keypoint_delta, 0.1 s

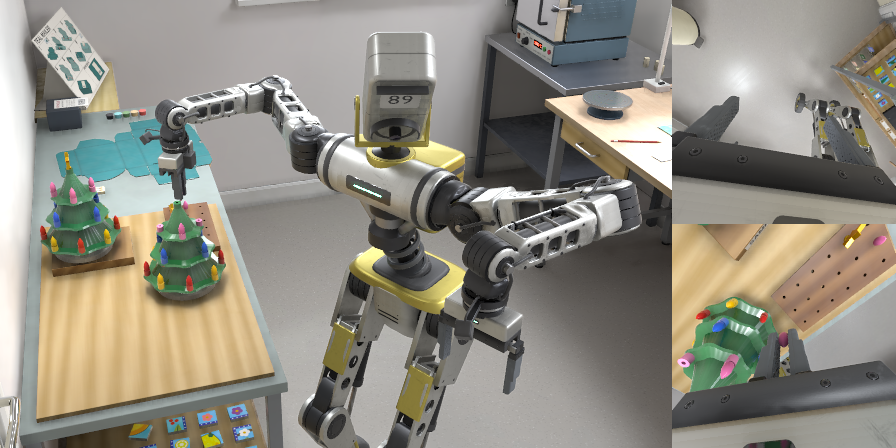R -386 947 1739, 0 100 0, 21 0 98, 12. L 222 837 962, 0 100 0, -74 0 67, 110. Base. Camera 1942, 0 51 86, 100 0 0

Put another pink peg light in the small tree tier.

R493473458504500509495500485 L500500500 B500500500
